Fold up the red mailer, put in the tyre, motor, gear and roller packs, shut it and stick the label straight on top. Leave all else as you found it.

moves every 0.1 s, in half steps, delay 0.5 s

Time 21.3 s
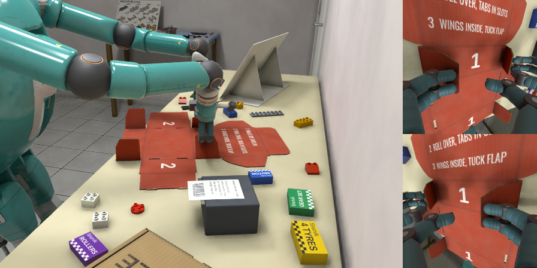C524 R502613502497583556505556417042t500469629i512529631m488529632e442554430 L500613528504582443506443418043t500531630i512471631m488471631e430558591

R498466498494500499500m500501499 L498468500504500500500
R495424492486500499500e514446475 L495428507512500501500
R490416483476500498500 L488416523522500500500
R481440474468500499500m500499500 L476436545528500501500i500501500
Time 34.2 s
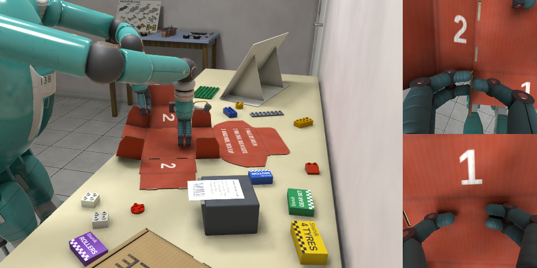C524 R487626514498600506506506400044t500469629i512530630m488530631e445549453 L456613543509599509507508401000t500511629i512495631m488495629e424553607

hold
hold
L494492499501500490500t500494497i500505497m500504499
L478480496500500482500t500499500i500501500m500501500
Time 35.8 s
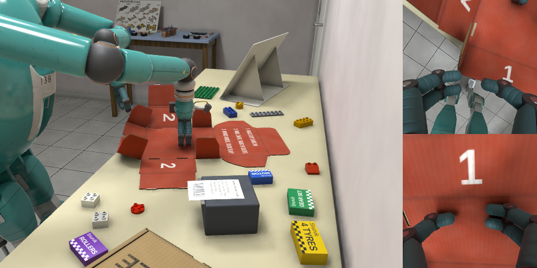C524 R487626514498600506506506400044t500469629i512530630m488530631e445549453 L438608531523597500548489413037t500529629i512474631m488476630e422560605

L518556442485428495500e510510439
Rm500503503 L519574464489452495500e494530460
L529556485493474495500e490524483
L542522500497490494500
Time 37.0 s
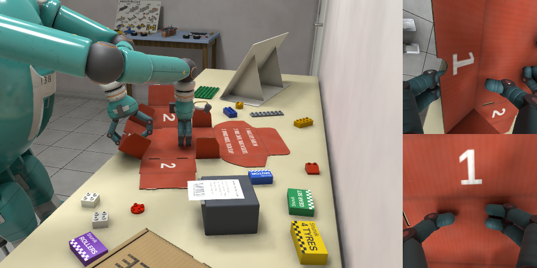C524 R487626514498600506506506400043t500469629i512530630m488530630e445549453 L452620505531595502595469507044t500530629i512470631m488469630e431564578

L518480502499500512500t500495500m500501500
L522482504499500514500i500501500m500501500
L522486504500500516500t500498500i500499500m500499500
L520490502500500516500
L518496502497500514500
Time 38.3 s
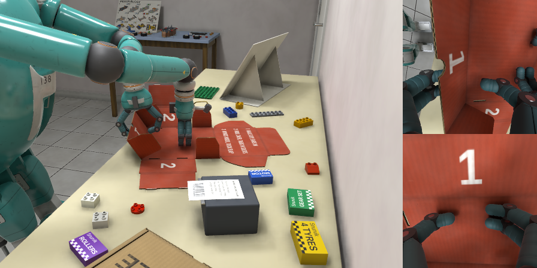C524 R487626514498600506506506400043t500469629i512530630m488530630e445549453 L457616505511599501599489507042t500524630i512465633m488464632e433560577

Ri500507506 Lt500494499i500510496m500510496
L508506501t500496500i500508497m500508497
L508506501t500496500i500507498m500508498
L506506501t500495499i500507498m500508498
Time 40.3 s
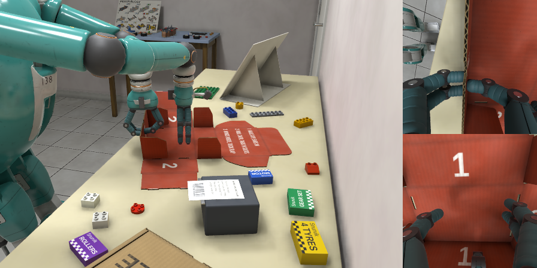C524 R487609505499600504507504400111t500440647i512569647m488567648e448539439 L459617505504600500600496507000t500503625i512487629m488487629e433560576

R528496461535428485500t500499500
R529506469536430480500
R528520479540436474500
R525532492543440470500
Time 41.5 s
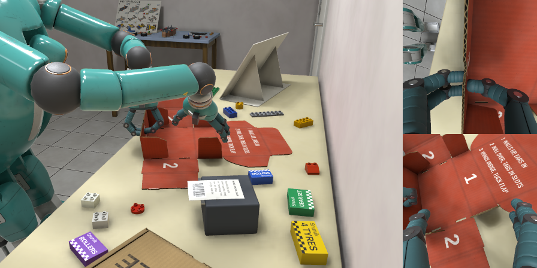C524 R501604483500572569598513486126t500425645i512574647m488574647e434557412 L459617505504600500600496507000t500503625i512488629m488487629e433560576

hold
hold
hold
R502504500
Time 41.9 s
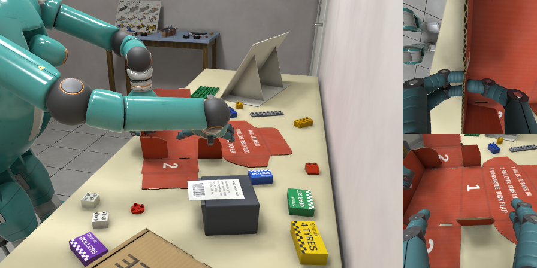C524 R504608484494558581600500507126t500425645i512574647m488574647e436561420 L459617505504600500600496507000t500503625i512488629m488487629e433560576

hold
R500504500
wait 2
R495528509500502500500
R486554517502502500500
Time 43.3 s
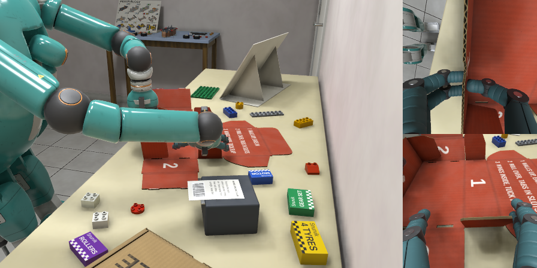C524 R499617488495558581600500506126t500425645i512574647m488574646e432567418 L459617505504600500600496507000t500503625i512487629m488487629e433560576

R463470496518500520500m500488506
R459478496520500516500m500486506
R457488496519502508500m500484507 Lt500491494i500510496
R455498496520502502500m500482507
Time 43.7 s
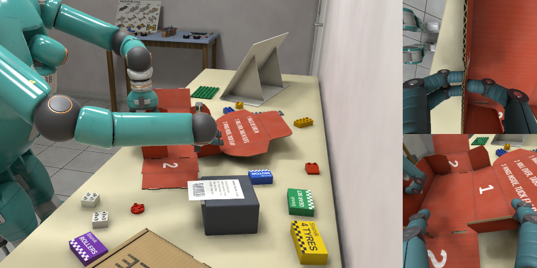C524 R494609487489547588599509507126t500425645i512574647m488582643e430569415 L458617505504600500600496507000t500503625i512487629m488487629e433560576

R451506495520500500500m500482507
R451514495520500498500m500483506
R455522496520500496500
R460526498520500494500
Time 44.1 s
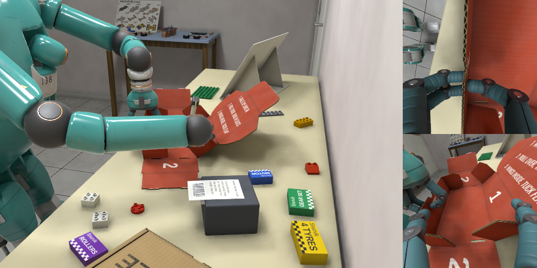C524 R487602487485533593598519509126t500425645i512574647m488581643e424572409 L459617505504600500600496507000t500503625i512487629m488487629e433560576

R470526499513500493500
R478526498507500489500m500496501
R486528499502500484500m500497501
R492528503500502480500m500498500
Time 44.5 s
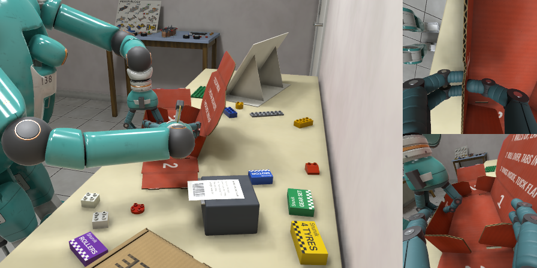C524 R478602486487520597599513510126t500425645i512574647m488570648e414580405 L458617505504600500600496507000t500503625i512487629m488487629e433560576

R496528504500506480500m500499500
R496530504500508484500m500499500
R498524502499506492500m500501500
hold
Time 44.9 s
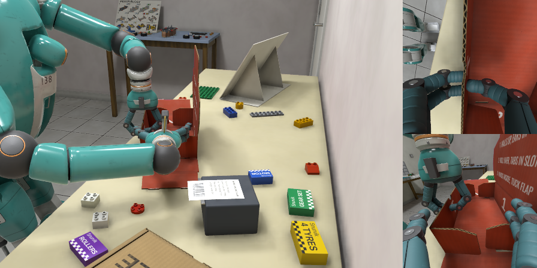C524 R472605486490513599599500510126t500425646i512574647m488568649e409585405 L458617505504600500600496507000t500503625i512487629m488487629e433560576

Rm500501500
R502514500
hold
Rm500500501
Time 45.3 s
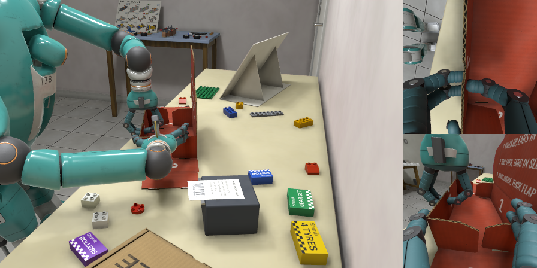C524 R472608486496513599598483506126t500425645i512574647m488570648e405588405 L458617505504600500600496507000t500503625i512487629m488487629e433560576

hold
Rm500499500
hold
Rt500504500i500497500m500495500 Lt500493495i500508497m500509496
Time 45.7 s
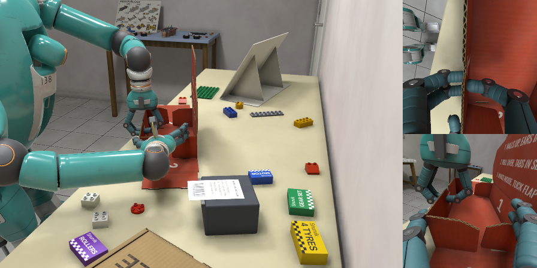C524 R472609487497513599598481506126t500425645i512574647m488573647e404588405 L458617505504600500600496507000t500503625i512487629m488487629e433560576

R504512498t500505500i500495500m500495500 Lt500497498i500503499m500504499
R506508499t500505500i500495500m500495500 Lt500501500i500499500m500499500
R508506499t500503500i500498500m500497500 Lt500502500i500498500m500498500
R508504499t500508503i500495502m500493503 L502504502t500504500i500497500m500497500
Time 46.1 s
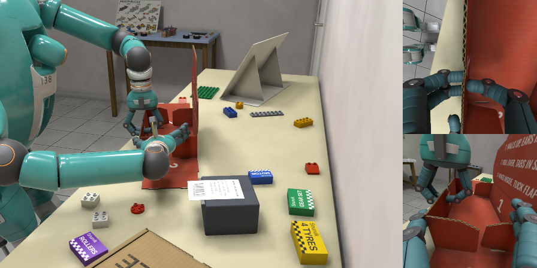C524 R472609487497513599598481506126t500425645i512574647m488574647e404588405 L458617505504600500600496507000t500503625i512487629m488487629e433560576

R508504499t500519505i500487504m500486504 L500468502t500505501i500496500m500496500
Rt500524505i500484504m500482505 L498426504500502500500t500516504i500489501m500489501
Rt500520504i500488503m500485504 L494412523498512498500t500522503i500484501m500484501
Rt500516501i500492500m500486502 L487420548495524494500t500523501i500489501m500488501
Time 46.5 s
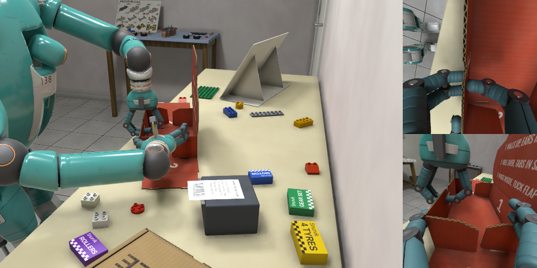C524 R472608487496513599598482506124t500429645i512569647m488570646e405587406 L458617505504600500600496507000t500504625i512487629m488487629e433560576

Rt500510501i500498500m500491501 L481438570495534490500t500514501
Rt500507500i500501499m500493500 L478452585493540491500t500505501i500498500
Rt500503500i500505499m500497500 L477460591493542491500
Rt500501499i500505498m500498500 L477462591493544489500
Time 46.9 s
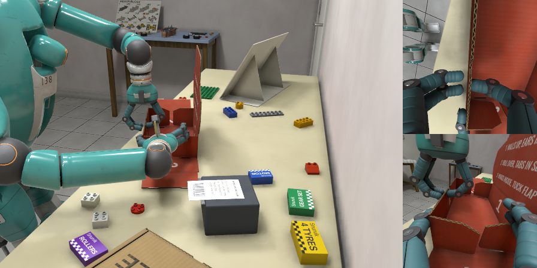C524 R473608486496513599598483506104t500439648i512557650m488563649e405587406 L458607506504600500600496506017t500514628i512480630m488480630e435554579

Rt500499499i500506498m500499500 L481466590493544487500
Rt500498499i500505498m500500499 L485470594492544485500
Rt500498499i500505498m500501499 L494480599490546483500
Rt500498499m500501499 L504492600488548479500
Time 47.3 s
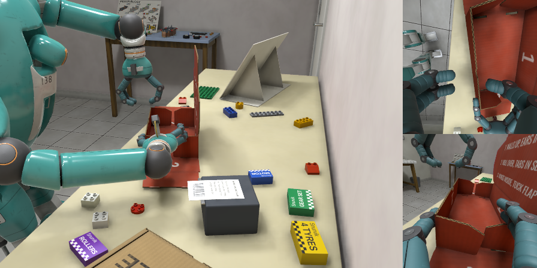C524 R473608487496513599598483506098t500442648i512554650m488560648e406587406 L454593524511599492596487477043t500531629i512471630m488470630e430548600

Ri500503499m500501500 L512500601487548473500
Rt500499500 L518506601485548471500
Ri500502500 L522514598485546471500
L530522598487542469500
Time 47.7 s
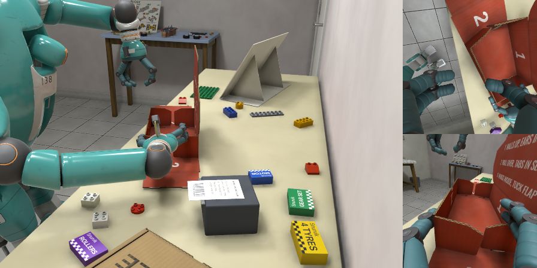C524 R473608487496513599598483506106t500438646i512560648m488562647e405587406 L450586544518596481581474448043t500531629i512471630m488470630e414543624

Rm500499500 L538538585489534469500
Ri500501500 L547554574489528469500
Rt500502500 L550564563491522473500
L552568559491518473500
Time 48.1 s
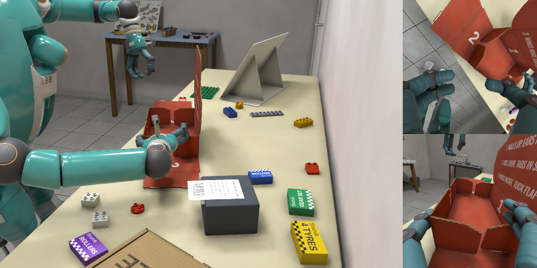C524 R473608487496513599598483506112t500434645i512562647m488564647e405587406 L453586563526590465556456429043t500531629i512471630m488470630e387535642

L554568557491516473500
L550568555494516475500
Rt500502501 L532544535496510484500
hold
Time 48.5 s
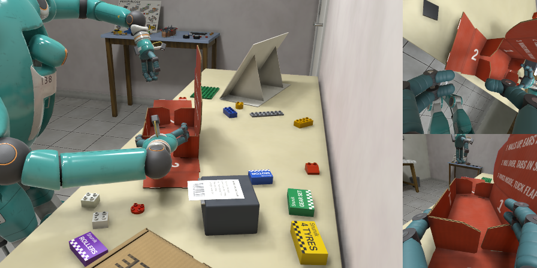C524 R473608487496513599598483506114t500433645i512564647m488564647e405587406 L461595581534580450526441424043t500531629i512471630m488470630e376539645

L502502500
hold
hold
hold
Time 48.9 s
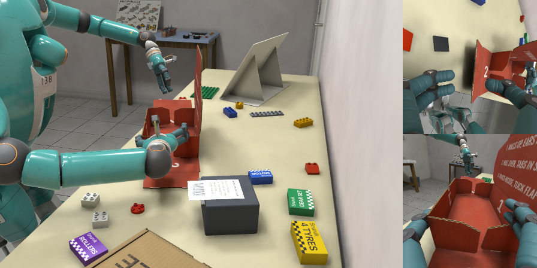C524 R473608487496513599598483506115t500433645i512564647m488565646e405587406 L472609592541569441506433426043t500531629i512471630m488470630e376554641

hold
L500500498
hold
hold
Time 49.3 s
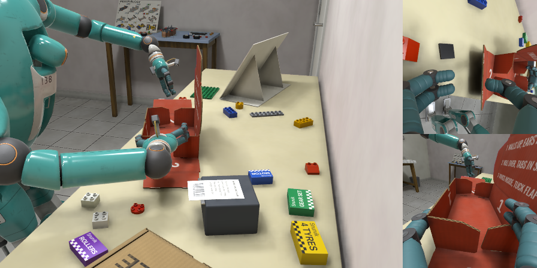C524 R473608487496513599598483506115t500433645i512564647m488565646e405587406 L472610593542569441505433426043t500531629i512471630m488470630e376554641

hold
L503498470519512514500
L507498443539520528500
L512512435545520532500
L510534435539516530500
L507538431524510520500
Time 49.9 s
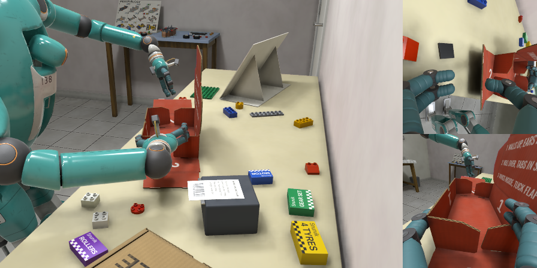C524 R473608487496513599598483506115t500433645i512564647m488565646e405587406 L472610592542569441505433426043t500531629i512471630m488470630e376554641

L505528427511506509500
L503500443506502503500
L502468462508498499500
L503454472509498493500
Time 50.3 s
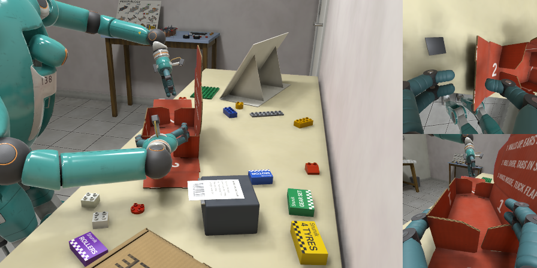C524 R473608487496513599598483506115t500432645i512564647m488565646e405587406 L473612582520588457505455411043t500531629i512471630m488470630e396550635

L501458470509498493500
L501464466509498493500
L502468464507498493500
L502470462505498491500
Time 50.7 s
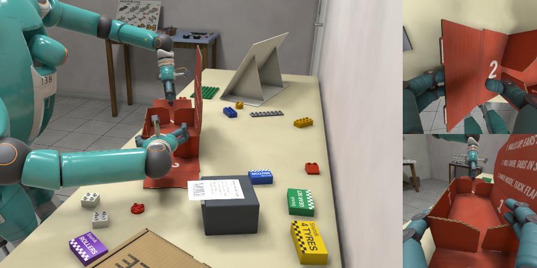C524 R473608487496513599598483506115t500432645i512564647m488565646e405587406 L474615569513593465505465407043t500531629i512470630m488470630e404552629

L502474462503496492500
L502474458503498492500i500501500
L502478458503498492500
L503486472
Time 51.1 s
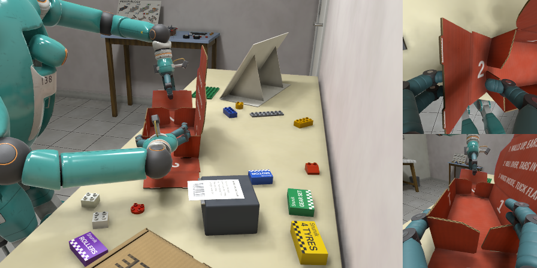C524 R473608487496513599598482506117t500432645i512564647m488568645e406587406 L474606562519594473505471404043t500531629i512470630m488470630e408548627

Li500502500
Li500501500m500501500
hold
hold
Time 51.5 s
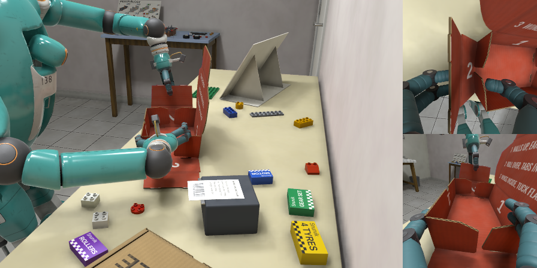C524 R473608487496513599598482506121t500430644i512564647m488571644e406587406 L475600554526594476505474404044t500531629i512470631m488470630e412548624

hold
Rt500504501m500497501 L502494482500500498500
R504510500t500503501 L502486464500498496500
Ri500501500m500498501 L503482449499498494500
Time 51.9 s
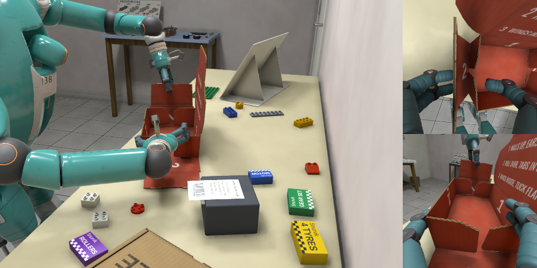C524 R473608487496513599598482506118t500431645i512564647m488568645e406587406 L475599551527593476505474404043t500531629i512471631m488470630e413548624

L504482441497498492500
Rm500498501 L504484433493498493500
Rt500504501 L503486443487498495500m500501500
Rt500505501m500497501 L500480502482500498500
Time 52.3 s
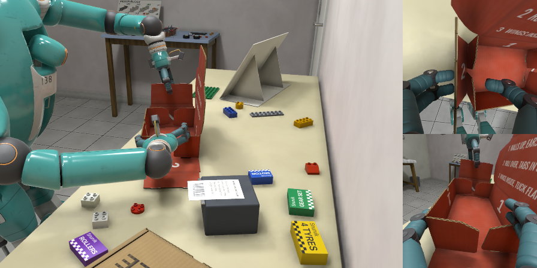C524 R473608487496513599598482506118t500431645i512564647m488567646e406587406 L475597548529593476505474404043t500531629i512471631m488470630e415548622

L499476568480500498500
Rt500505501 L496488607486500499500
Rm500497501 L494502609490500501500
Rt500505501 L496508609488498499500
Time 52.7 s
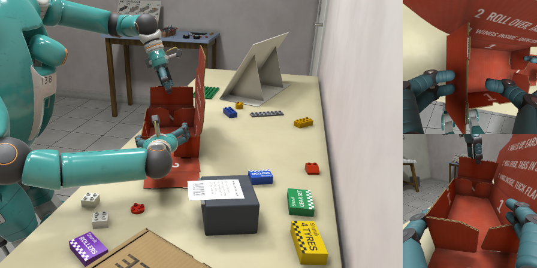C524 R473608487496513599598482506119t500431645i512565647m488567646e406587406 L476594535534590472505469405043t500531629i512471631m488470630e420550616

Rt500505502 L496510609483498496500
R504508500 L496526605477498494500
L498546599473496493500
L499560595469496493500
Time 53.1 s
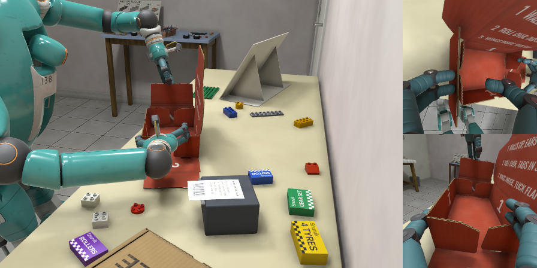C524 R473608487496513599598482506116t500432645i512565647m488566646e406587406 L474591553534586462505458409043t500531629i512471631m488471630e405547630

L500562584471496493500
L501542552483498496500
L500516518
L502500500500500498500
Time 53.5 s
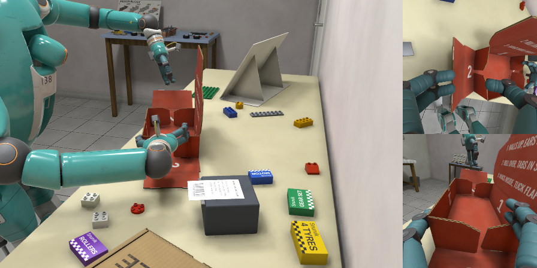C524 R473608487496513599598483506115t500434646i512565647m488565647e406587406 L473598578539576448505442419043t500531629i512471631m488471630e386545640

hold
hold
hold
hold
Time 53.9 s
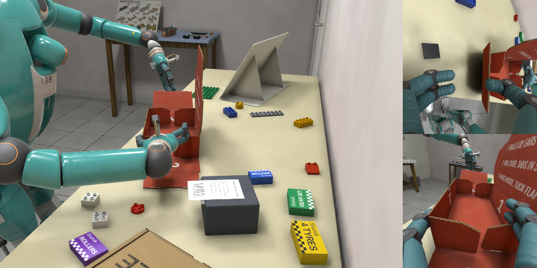C524 R473608487496513599598483506114t500434646i512565647m488565647e406587406 L473604587541569440504433426043t500531629i512471631m488471630e378551641

Rm500499501 L504528496508500501500
Rt500503500 L507554491514500503500
L507564489518502502500
L507558487514502501500
Rm500498500 L507526467492500501500
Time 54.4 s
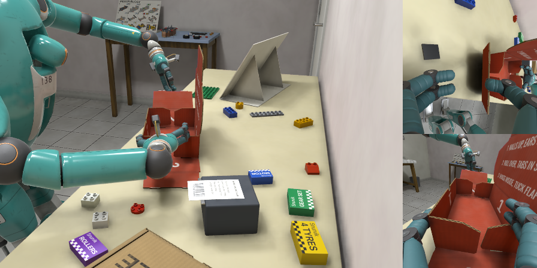C524 R473608487496513599598483506114t500434646i512565647m488565647e406587406 L473604587542569440504433426043t500531629i512471631m488471630e378551642

L507496443470500499500
L505480431460500498500
L503480429458500498500
Rt500503501m500498500 L506484433468500497500
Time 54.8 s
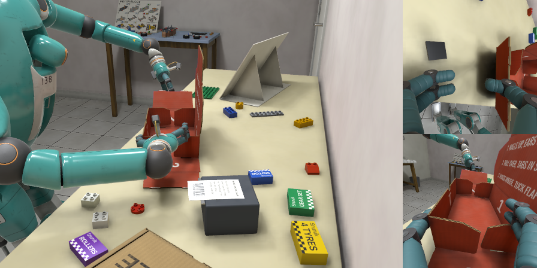C524 R473608487496513599598483506115t500434645i512565647m488566647e406587406 L474616585540575448504442419043t500531629i512471631m488471630e382555639

L506488433478500498500e508528481
L506490435482500500500e512520483
Rm500496501 L504494437484500500500
L504500437480500500500
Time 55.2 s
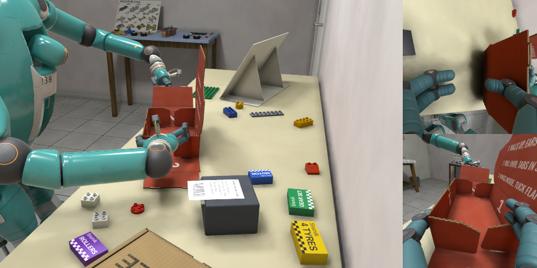C524 R473608487496513599598482506116t500433645i512565647m488567646e406587406 L475613569541556428503421439043t500531629i512471631m488471630e382565635

L504502441480498498500
L503496447500496498500t500500501
Rt500504502 L500486454526494499500
L500488458540496500500
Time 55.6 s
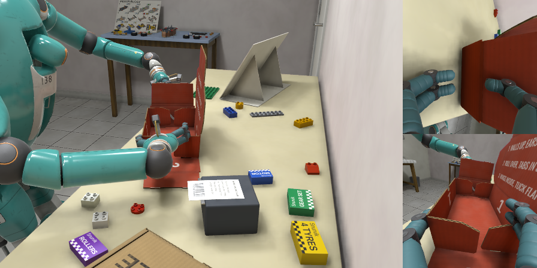C524 R473608487496513599598482506116t500433645i512565647m488566646e406587406 L476611556541547422503414449043t500531629i512471631m488471630e384571631

Rm500497501 L498500460546500502500
Rt500505501 L497508468546500502500
L494514482542496500500t500504503
Rm500497502 L493518489536494497500
